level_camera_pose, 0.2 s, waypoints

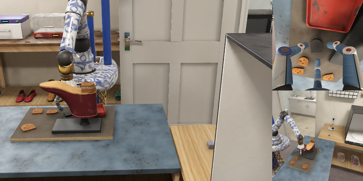R -334 657 1412, 0 100 -1, -13 -1 -99, 61, tips 0 -38 146, 33 18 146, -35 20 147. Base. Camera 721, 0 37 93, 100 0 0
R417664603500600499487499401061t500500500i500500500m500500500 B500500500

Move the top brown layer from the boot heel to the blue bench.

R424642600500600500477500403061i500501501
